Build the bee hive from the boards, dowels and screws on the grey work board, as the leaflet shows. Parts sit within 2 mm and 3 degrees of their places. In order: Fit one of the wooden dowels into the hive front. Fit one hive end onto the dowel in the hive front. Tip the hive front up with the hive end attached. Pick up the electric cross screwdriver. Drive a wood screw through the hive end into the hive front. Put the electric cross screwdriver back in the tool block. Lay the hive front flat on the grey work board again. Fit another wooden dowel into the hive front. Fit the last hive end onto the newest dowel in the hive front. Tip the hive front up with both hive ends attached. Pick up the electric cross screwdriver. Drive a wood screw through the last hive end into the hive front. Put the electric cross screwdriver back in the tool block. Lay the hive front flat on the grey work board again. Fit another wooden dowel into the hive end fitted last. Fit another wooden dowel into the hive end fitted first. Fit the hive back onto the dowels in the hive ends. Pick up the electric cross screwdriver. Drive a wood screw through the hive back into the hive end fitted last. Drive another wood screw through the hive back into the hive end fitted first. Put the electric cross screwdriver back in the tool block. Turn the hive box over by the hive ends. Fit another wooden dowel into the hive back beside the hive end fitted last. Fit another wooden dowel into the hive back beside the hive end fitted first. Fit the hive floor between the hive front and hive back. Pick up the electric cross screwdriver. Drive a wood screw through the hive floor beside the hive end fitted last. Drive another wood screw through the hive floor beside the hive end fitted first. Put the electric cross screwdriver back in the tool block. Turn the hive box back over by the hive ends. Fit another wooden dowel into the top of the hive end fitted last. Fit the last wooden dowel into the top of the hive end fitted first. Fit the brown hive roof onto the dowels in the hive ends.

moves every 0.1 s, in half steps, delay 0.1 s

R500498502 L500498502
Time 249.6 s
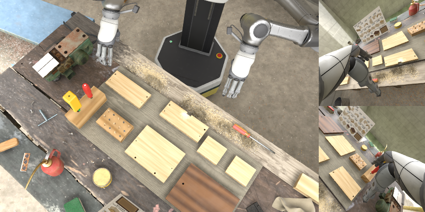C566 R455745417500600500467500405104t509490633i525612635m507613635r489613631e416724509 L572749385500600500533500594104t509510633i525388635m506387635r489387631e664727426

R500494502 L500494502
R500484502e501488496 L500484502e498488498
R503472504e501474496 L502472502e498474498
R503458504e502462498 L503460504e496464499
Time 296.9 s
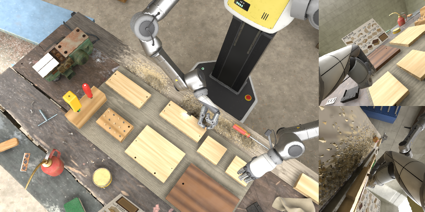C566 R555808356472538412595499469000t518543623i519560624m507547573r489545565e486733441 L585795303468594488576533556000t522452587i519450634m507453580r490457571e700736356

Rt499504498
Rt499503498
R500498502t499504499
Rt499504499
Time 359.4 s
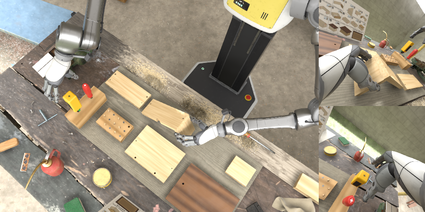C566 R411750376500600500437500422104t509491633i525612635m507612635r489612631e458683479 L530797354428545552559501581083t510499634i525400636m507399635r489399631e666760358

Lt500452494
R502498502 Lt500452494
Lt500452494
Lt500452494
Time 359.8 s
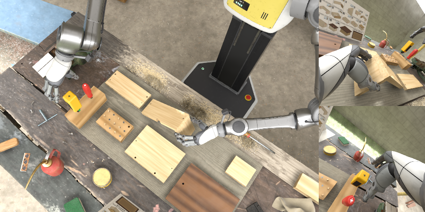C566 R411750376499600500437499422104t509491633i525612635m507612635r489612631e458684480 L530797354428545552559501581083t510499634i525400636m507399635r489399631e666760359

Lt500453494
R504498501 L502498500t500453494
R506498501 Lt500453494
Lt500452494
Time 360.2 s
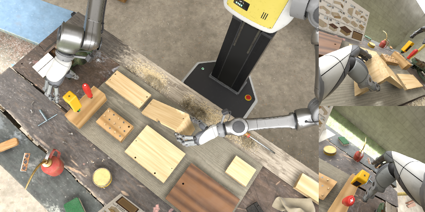C566 R411749376499600500437499422104t509491633i525612635m507612635r489612631e458684480 L530797354428545552559501581083t510499634i525400636m507399635r489400631e666760359

Lt500452494
Lt500452494
Lt500452494
Lt500452494
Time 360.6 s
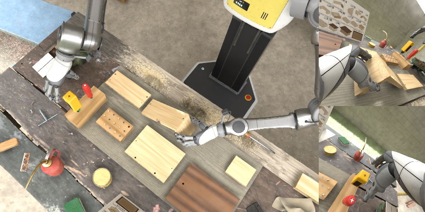C566 R411750376499600500437499422104t509491633i525612635m507612635r489612631e458684480 L530797353428545552559501581084t510500634i525400636m506400636r489400631e666760359

Lt500452494
Lt500452494
Lt500452494
Lt500452494
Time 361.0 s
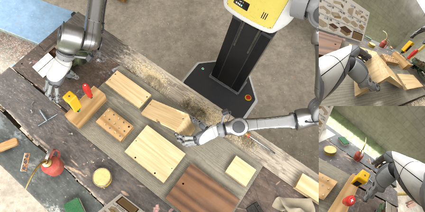C566 R411750376499600500437499422104t509491633i525612635m507612635r489612631e458684480 L530797353428545552559501581084t510500634i525400636m506400636r489400631e666759359

Lt499452494
Lt499452494
Lt499452494
Lt499452494
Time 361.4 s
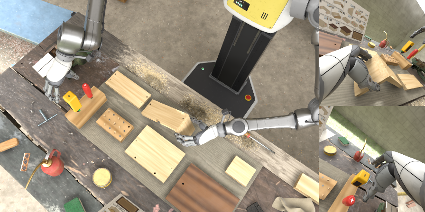C566 R411750376499600500437499422104t509491633i525612635m507612635r489612631e458684480 L530797353428545552559501581083t510500634i525400636m506400636r489400631e666760359

Lt499452494
Lt499452494
Lt499452494
Lt499452494
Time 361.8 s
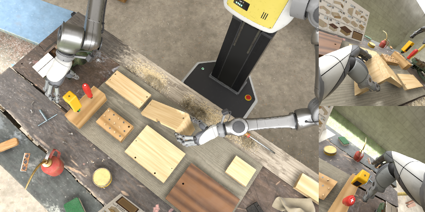C566 R411750376499600500437499422104t509491633i525612635m507612635r489612631e458684480 L530797353428545552559501581083t510500634i525401636m507400636r489399631e666760359

Lt499452494
Lt499452494
Lt499452494
Lt499452494
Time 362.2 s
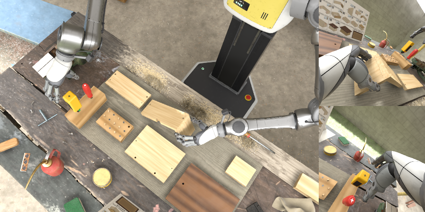C566 R411750376499600500437499422104t509491633i525612635m507612635r489612631e458684480 L530797353428545552559501581083t510500634i525401636m507400636r489399631e666759359

Lt499452494
Lt499452494
Lt499452494
Lt499452494
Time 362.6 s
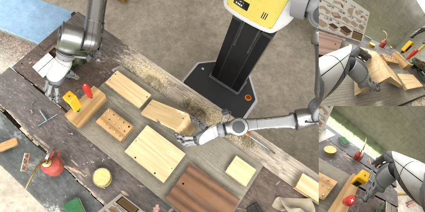C566 R411750376499600500437499422104t509491633i525612635m507612635r489612631e458684480 L530797353428545552559501581083t510500634i525401636m507400636r489399631e666759359

Lt499452494
Lt499452494
Lt499452494
Lt499452494
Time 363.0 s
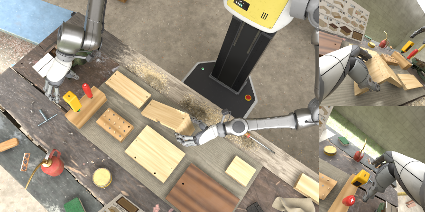C566 R411750376499600500437499422104t509491633i525612635m507612635r489612631e458684480 L530797353428545552559501581083t510500634i525401636m507400636r489399631e666759359

Lt499452494
Lt499452494
Lt498452494
Lt498452494
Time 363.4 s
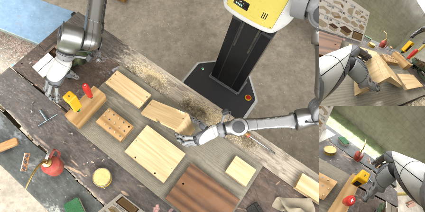C566 R411750376499600500437499422104t509491633i525612635m507612635r489612631e458684480 L530797353428545552559501581083t510500634i525401636m506400636r489399631e666759359

Rr500495501 Lt498452494
Rr499471498 Lt498452494
Rt500499500i501501500r499438473 Lt498452494
Rm500501500r500441451 Lt498452494
